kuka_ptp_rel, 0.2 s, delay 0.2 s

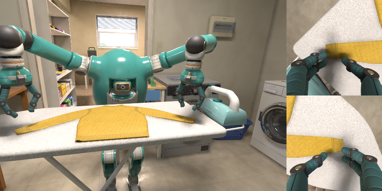R joints -30 133 59 82 -62 85 -106, 521 -382 956, -1 1 -100, 62 -79 -1, 33, tips 0 -26 146, 12 25 147, -12 25 147. L joints 136 72 -99 92 -67 85 -87, 549 230 951, 0 -1 -100, -68 -74 1, 33, tips 0 26 145, 12 -25 146, -12 -25 146. Torso joints 368. Camera 1114 -94 1165, -94 22 -28, 22 98 2

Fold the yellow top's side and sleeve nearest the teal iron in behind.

R: GRIP(33.6)
L: PTP_REL {A1 -0.72, A2 0.03, A3 -0.11, A4 0.41, A5 -0.45, A6 -0.80, A7 0.16}
L: GRIP(33.5)
